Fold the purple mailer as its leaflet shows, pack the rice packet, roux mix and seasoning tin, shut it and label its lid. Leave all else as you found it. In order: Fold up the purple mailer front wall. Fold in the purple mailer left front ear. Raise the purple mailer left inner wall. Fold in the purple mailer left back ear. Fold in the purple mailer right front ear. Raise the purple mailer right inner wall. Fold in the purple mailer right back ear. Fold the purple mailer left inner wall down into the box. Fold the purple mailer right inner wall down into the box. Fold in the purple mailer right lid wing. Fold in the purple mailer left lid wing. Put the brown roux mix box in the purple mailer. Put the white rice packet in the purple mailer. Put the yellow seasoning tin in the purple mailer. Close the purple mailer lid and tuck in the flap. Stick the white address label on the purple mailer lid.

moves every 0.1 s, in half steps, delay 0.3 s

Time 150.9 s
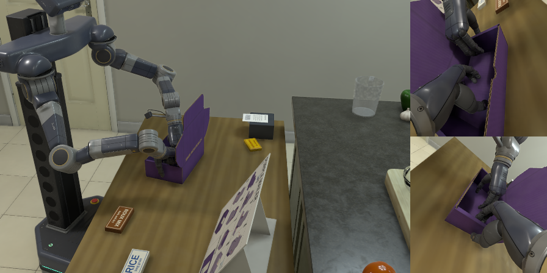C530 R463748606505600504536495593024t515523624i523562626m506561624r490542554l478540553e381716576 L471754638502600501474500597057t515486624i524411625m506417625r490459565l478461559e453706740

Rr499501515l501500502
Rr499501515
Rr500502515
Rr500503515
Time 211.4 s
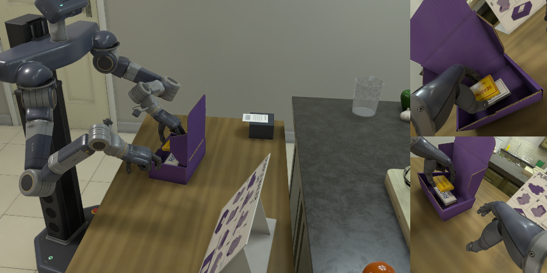C530 R447726578503596529597491521083t515497625i524595626m506596626r490540566l479539560e360727557 L470733631510599497405510530049t515487624i523423625m506423625r490457556l478458551e459709713

L500530500501500502500t500483498i500509499m500509498
L498516501t500494500i500503500m500503500
Lt500501500i500499500m500499500
Lt500502500i499498500m500498500
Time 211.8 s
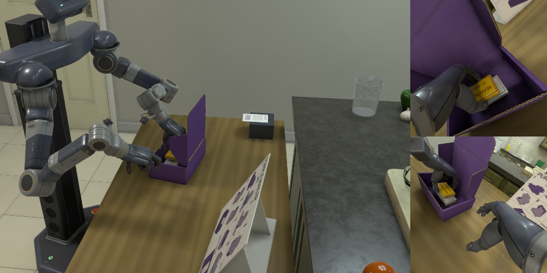C530 R447726578503596529597491521083t515497625i524595626m506596626r490540566l479539560e360727557 L472742630501600500405501531049t515487624i523423625m506423625r490457556l478458551e457712714

Lt500503500i500496500m500497500
Lt500504500i500496500m500496500
Lt500507500i500491500m500491500r500502504l500502504
Lt500505500r500501503l500501503
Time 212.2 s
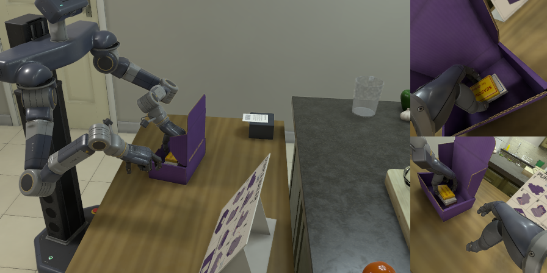C530 R447726578503596529597491521083t515497625i524595626m506596626r490540566l479539560e360727557 L472744630500600500405501531053t515490624i524421626m507421625r490457556l478458551e456713715

Lt500502500r500502507l501502506
Lr500500504
Ll500500503
Lr500500502l500500502
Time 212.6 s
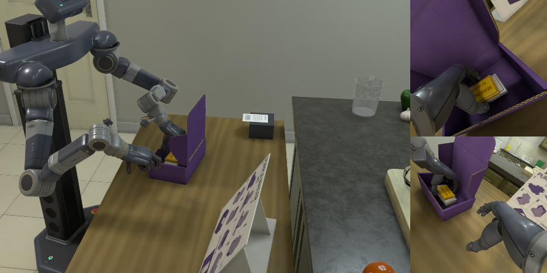C530 R447726578503596529597491521083t515497625i524595626m506596626r490540566l479539560e360727557 L472744630501600500405501531067t515495625i523413626m507413625r490458559l478460554e456713715

Lr500500502
Lr500500502
Lr500500502l501500501
R500498504501500502500t500495500i500506500m500505500 L499494503
R513500521503500507500t500490499i500510499m500510500 L499474503r500501501
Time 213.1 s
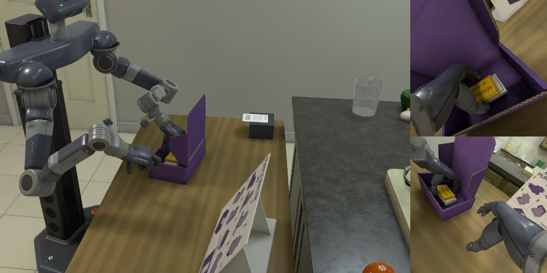C530 R447726578503596529597491521083t515497625i524595626m506596626r490540566l479539560e360727557 L472744630501600500405501531069t514495624i523412626m507411625r490459564l478461559e456713715

R528502536507498512500i500509498 L494450502
R537504532508494514500 L481436508e520474485
R541506516509490511500 L467430516t501496500i500504500m500504500e521470487
R549508493509482507500 L460424529496500500500t501489500i500511500m500512500
R556512473510476504500i500503499 L461420542491500499500t500489500i500511500m500512500e514470518
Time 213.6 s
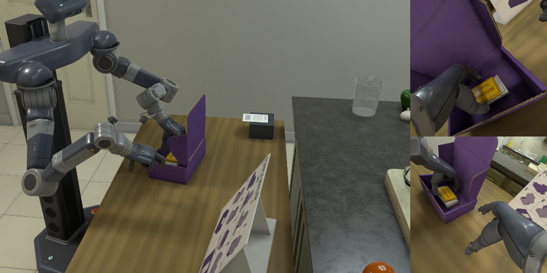C530 R450727582497595531598496522096t515489623i524604625m506604626r490540566l479539560e364726555 L472739630501600499405501531069t514495624i523412626m507411625r490459566l479461559e458711713

R562514466510474504500 L474422537489500500500t500489500i500511500m500512500e522448528
R567518473510474503500 L489426522489500500500t500490500i500510500m500505500e528428525
R572526496510478503500 L506422500487500499500t500491500i500505500m500505500e529408518
R573534520510482504500 L518416482487500499500t500497500i500505500m500505500e528396515
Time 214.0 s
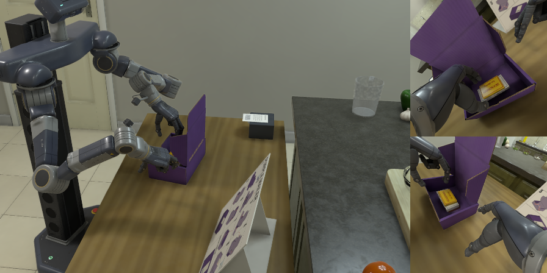C530 R461729581486592537594501534096t515488623i524603625m506606626r490540566l479539560e376719551 L464722636501600496405502531051t515487625i523420626m507421625r490460566l479461559e461705714

R558532537508488503500 L528412467487500499500i500501500m500501500e521396504
R539528547505494502500 L532412457485502500500t500495499i500505499m500503499e513422488
R519524553 L535414453484502498500t500498500i500501500m500501500e508454477
R508518555500500500500 L535416453486500497500t500493499i500504499m499504499e508468473
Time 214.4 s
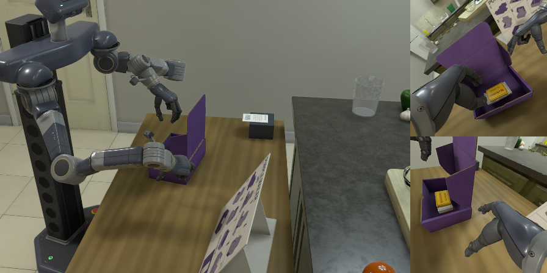C530 R476734580476588541586500551096t515488623i524605625m506606626r490540566l479539560e393709553 L465705636502599487405506531033t515477625i523429626m507428625r490460566l479461559e468685718

R498514548 L535422453486500497500t500501500i500499500m500501500e506468467
R489512537e499512507 L537430454488502498500e504470468
R481508523e486516502 L544454454497500497500e503474464
R477504512 L547478451502498495500e502480458
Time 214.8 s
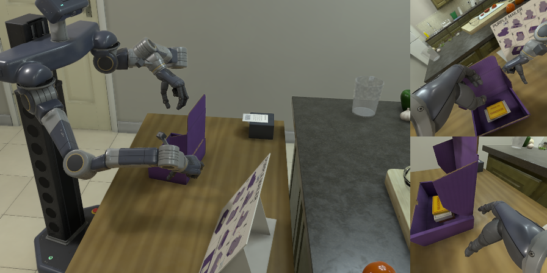C530 R482739591473587542584500553096t515488623i524605625m506606626r490540566l479539560e399710558 L473686626503597476405510531028t515474624i523432625m506431625r490460566l479461559e470672714

R484500504 L546496453507498495500e501486461
L541502462507498495500
L523504478505500496500
hold
